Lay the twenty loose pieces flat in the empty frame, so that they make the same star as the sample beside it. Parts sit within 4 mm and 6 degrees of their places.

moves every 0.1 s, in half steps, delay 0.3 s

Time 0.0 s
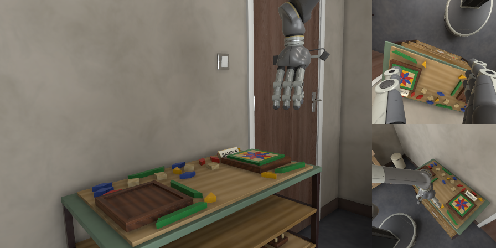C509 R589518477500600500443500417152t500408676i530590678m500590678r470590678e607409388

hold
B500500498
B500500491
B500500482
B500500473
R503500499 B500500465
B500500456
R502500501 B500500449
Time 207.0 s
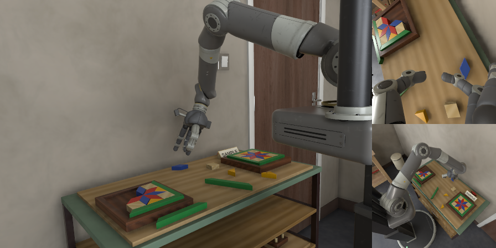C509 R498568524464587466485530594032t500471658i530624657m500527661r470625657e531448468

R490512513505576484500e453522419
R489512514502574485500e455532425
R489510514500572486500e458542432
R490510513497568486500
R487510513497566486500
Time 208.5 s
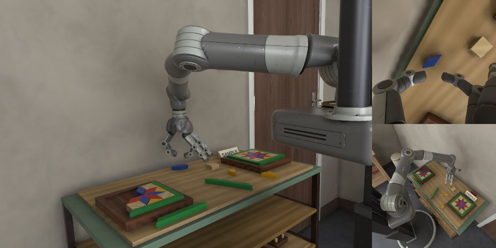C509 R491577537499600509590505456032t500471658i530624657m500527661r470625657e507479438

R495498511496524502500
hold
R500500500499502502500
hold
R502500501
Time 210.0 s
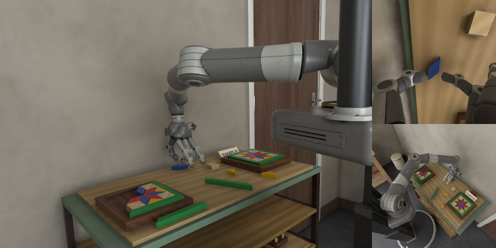C509 R490584542500600500561500421032t500471658i530624657m500527661r470625657e509488448

hold
hold
hold
R500500500
hold
hold
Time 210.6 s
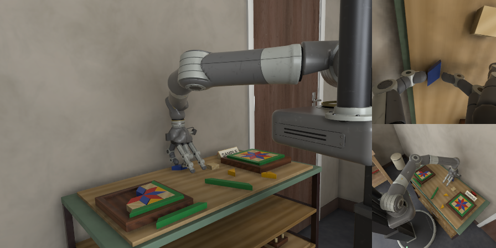C509 R490588542500600500561500421032t500471658i530624657m500527661r470625657e509491449

Rt500505500m500494500
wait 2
Rt500503500m500496500
Rt500503500
Rt500499499m500498499r500499501
Rt500499499i500495504m500496498r500495505
Rt500501499i500493506m500495498r500493506
Rt500502499i500493506r500493506
Ri500493505m500497499r500495504
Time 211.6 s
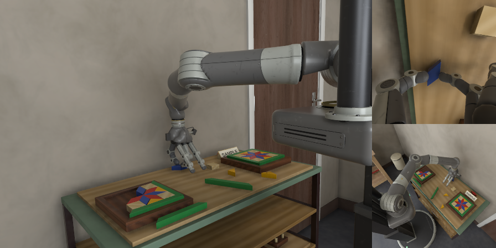C509 R490588542500600500561500421022t500476659i530624657m500521661r470625657e509491449

Ri500493505r500496503
Ri500494504r500497502
R500490500r500497502
R500470500r500497502
R497450493r500497502e497474486
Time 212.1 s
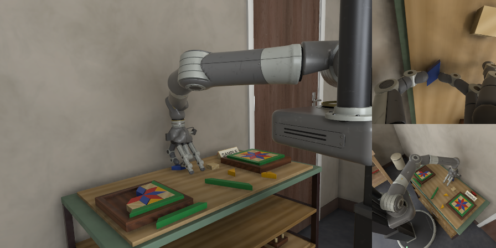C509 R490588542500600500561500421021t500475658i530613666m500519660r470616665e509491449

R493436484500498500500e494470480
R488444467498482499500e493462465
R477466446500454500500
R472490431499434497500
R470498427499426497500
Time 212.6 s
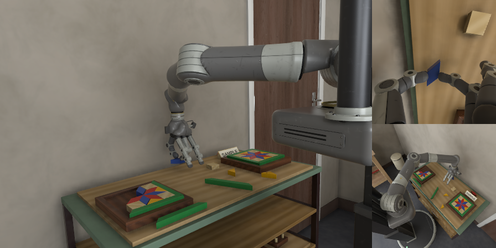C509 R489579540500600500562500421021t500475658i530611667m500519660r470612667e508486446

R471500426498424499500
R471498426500424500500
R470498427500424500500e501468449
R470500427498424499500
R471502428499424497500
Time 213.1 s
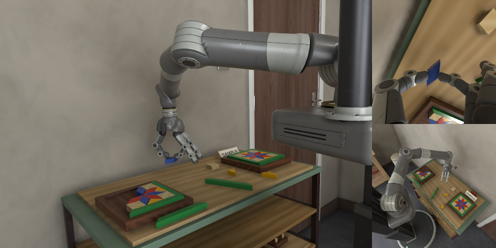C509 R482574522500600500595500470021t500475658i530611667m500519660r470611667e506474432

R473500427498426499500
R471498426498426499500
R470498427500426500500e511468460
R470500427500424500500e511470462
R473500427498424499500e513470468
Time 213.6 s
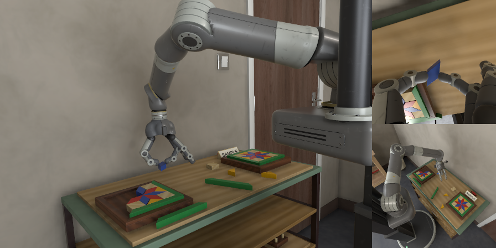C509 R474575502501600500591499542021t500475658i530611667m500519660r470611667e508464419

R473500427498426499500
R470500427500426500500
R470498427500426500500
R471498426498426499500
R471500428500426500500e514478481
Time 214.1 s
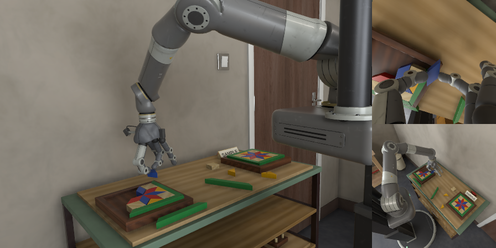C509 R465575481501600501539499592021t500475658i530611667m500519660r470611667e511456409

R472500431499426502500e512482481
R476500433498432499500
R478502444500444500500
R482508453499460502500
R485512463499478502500
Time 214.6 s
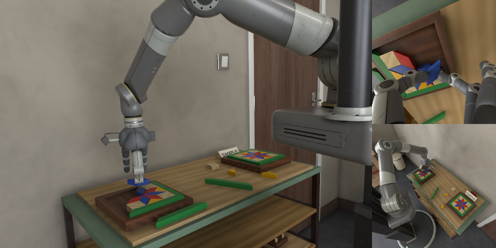C509 R457575461500600501468499595021t500475658i530611667m500519660r470611667e515449403

R490510475500490500500
hold
hold
R502500501
hold
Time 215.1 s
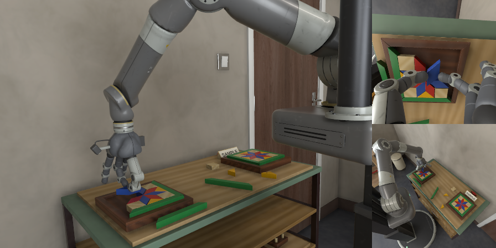C509 R452577449499600501438499578021t500475658i530611667m500519660r470611667e516448401

hold
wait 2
R500502500
R498506499502500501500
R498510499
R501510498
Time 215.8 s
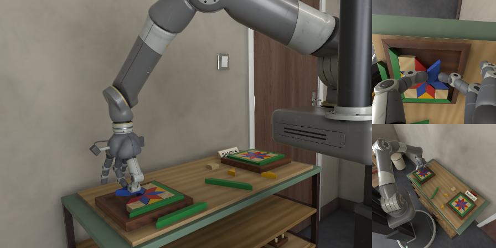C509 R452577449499600501438499579021t500475658i530611667m500519660r470611667e516448401

R500510500
R500510500
R500510500
R500510500
R502512501
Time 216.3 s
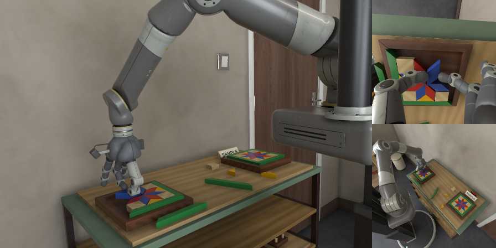C509 R452579449499600502438498579021t500475658i530611667m500519660r470611667e515450400

R503510499
R506504499
R506500499
R507500500
hold
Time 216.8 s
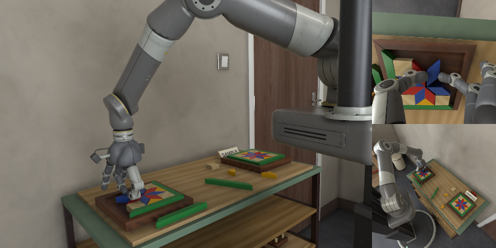C509 R452582449499600502438498578021t500475658i530611667m500519660r470611667e514451401

hold
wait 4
Rt500502499m500499500
Rt500501500
Rt500499500m500501500
Rt500497500m500503500
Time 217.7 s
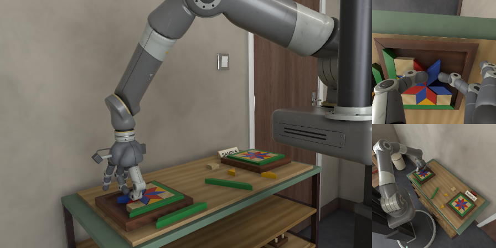C509 R453582449499600502438498579021t500475658i530611667m500519660r470611667e514451401

Rt500495500m500504500
Rt500494501i500502498m500507500r500502498
Rt500494501i500508495r500508494
Rt500496500i500510493r500510492
Rt500497500i500509493r500509493
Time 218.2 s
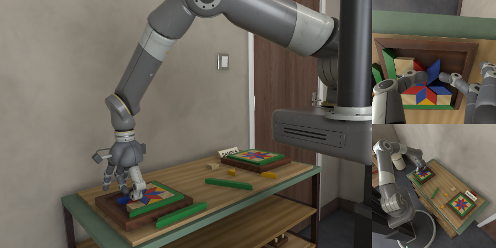C509 R453582449499600502438498579025t500473658i530611667m500522661r470611667e514451401

Ri500505496r500506495
Rt500501500r500504497
Ri500505496
R505492503r500501499
R514480508
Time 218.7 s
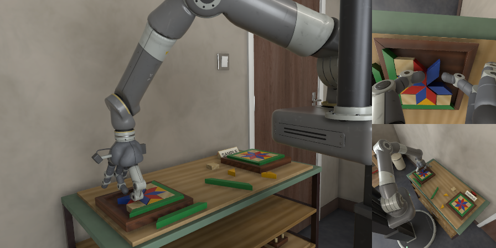C509 R453582449499600502438498579036t500468658i530620661m500527661r470622659e514451401

R527474521500496500500t500502500
R546480536502490501500i500502498
R564490549503484502500e519462526
R576496559503480502500e520460536
R587498565503478502500i500503497e523456554
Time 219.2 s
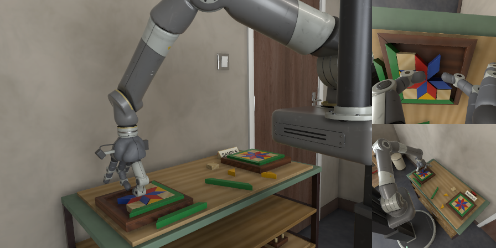C509 R456579451499600502437498578034t500469658i530623659m500527661r470624657e516447402

R590498567502476504500e527454563
R591498570502476504500
R591498570503476502500
R592498568502476501500
R592498568501476503500
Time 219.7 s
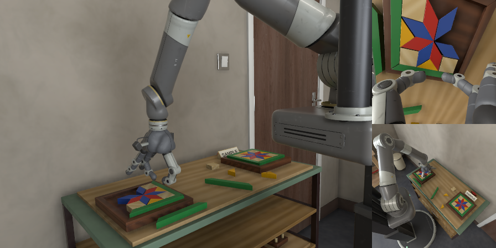C509 R477578467495600504423493564033t500470658i530623659m500527661r470624657e523434414

R589498569502476504500
R587498568502478504500e552476586
R587498565501478503500e551484577
R585498564501478503500e554488576
R583500563500478504500e561490576
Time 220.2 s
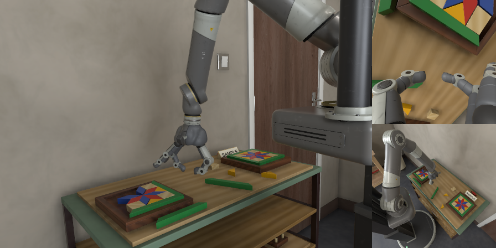C509 R503577486490599505411489544033t500471658i530622659m500527661r470624657e535424439

R582498565501478506500e569492575
R583500563502478504500
R575498558501480503500
R561500550501484503500
R546504536499490502500
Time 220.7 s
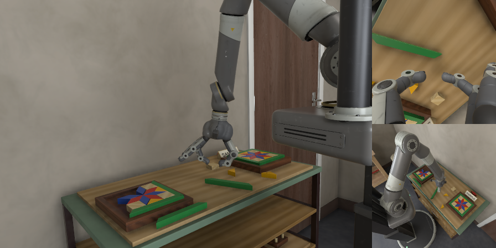C509 R526577504485599504404485523033t500471658i530622659m500527661r470624657e552420460

R534506525
R518504513
hold
R500500500
hold
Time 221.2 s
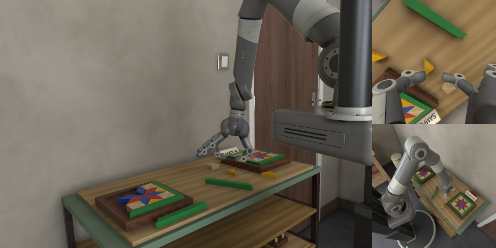C509 R542577516483598502402483511033t500471658i530622659m500527661r470624657e565421472

hold
hold
R500516500
R498532499502500501500
R497540501
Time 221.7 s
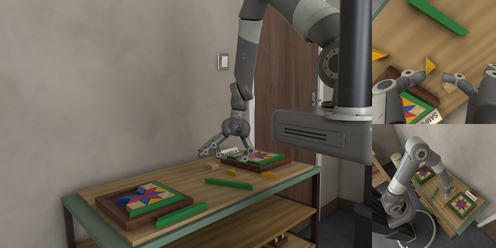C509 R542578517483599502402483511033t500471658i530622659m500527661r470624657e565421473

R500538500
R500532500
R500524500
R500512500
hold
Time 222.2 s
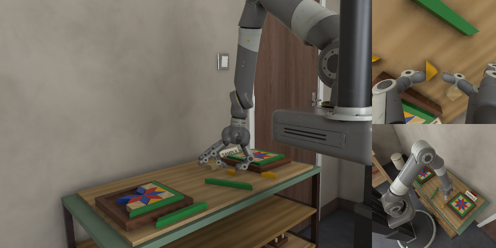C509 R542587517483598502402483511033t500471658i530622659m500527661r470624657e565426479

hold
R500500500
hold
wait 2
Rt500505500i500502498m500494500
hold
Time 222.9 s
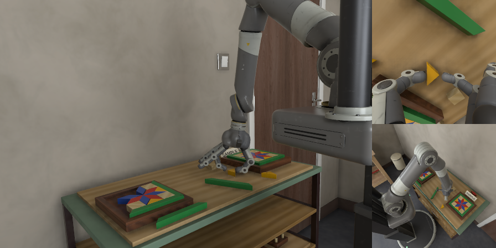C509 R542589517483598502402482511033t500471658i530622659m500527661r470624657e566429482

hold
Rt500503500i500503497m500495500
Rt500503500
Rt500499500m500498499
Rt500499499i500501499m500497498r500495504
Ri500499501r500494505
Rt500502499i500498502m500496499r500494505
Ri500498501r500494505
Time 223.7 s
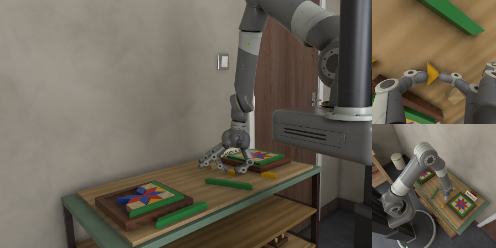C509 R542589517483598502402482511022t500475658i530621660m500521661r470624657e566429482

Ri500498501r500494505
Ri500498501r500494505
R500490500i500495504r500495503
R500470500i500494504r500497502
R495450497r500498501e483466454
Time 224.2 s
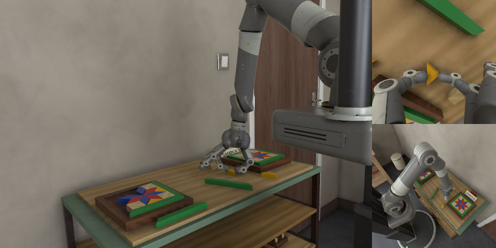C509 R542589517483598502402482511022t500475658i530617663m500520660r470616664e566429482

R488436488
R470444472498512499500
R446470455498536499500
R430490442499550497500
R431498441501552498500
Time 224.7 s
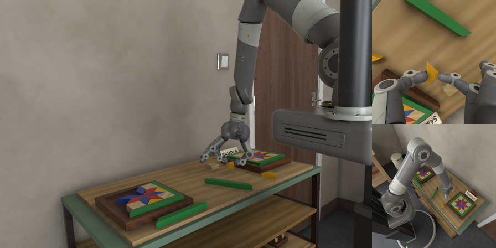C509 R541579516482598503402482511021t500475658i530611668m500520661r470610668e564422473

R436500444501550498500
R440500449500548500500e446504431
R438500448500548500500e454506434
R438500448498548499500e452510430
R438500448500548500500e451514423
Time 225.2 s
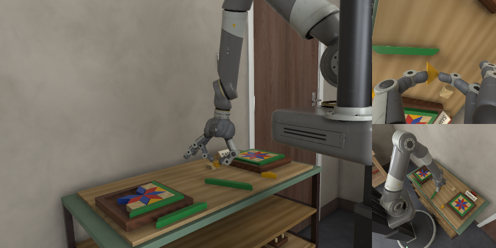C509 R524575502486599509416483551021t500475658i530611667m500520661r470610668e549418454

R438500448500548500500e455518420
R438500448500548500500e458520420
R437500447500550500500e461524422
R435502446498552499500e462530420
R433500445500554500500
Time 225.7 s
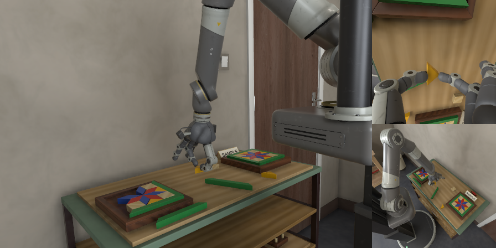C509 R507575488492599514447484583021t500475658i530611667m500520661r470610668e536422433

R426500438500560500500
R417500430500566500500
R411502426499570502500
R411502426499570502500
R412500429499570502500
